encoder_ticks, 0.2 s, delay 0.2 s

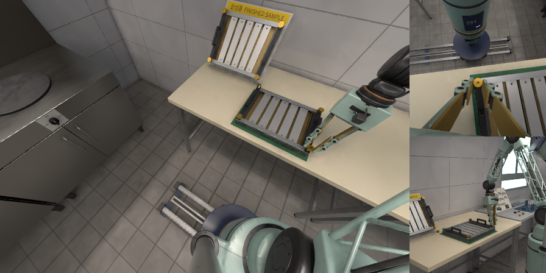R joints 13 25 131 4 38 -171, 491 -90 81, -22 9 -97, 43 91 -1, 27. Torso joints 41. Base. Camera 42 236 634, 47 20 -86, 39 -92 0
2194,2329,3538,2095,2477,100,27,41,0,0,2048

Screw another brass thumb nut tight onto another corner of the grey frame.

2195,2331,3540,2095,2474,99,16,41,0,0,2048
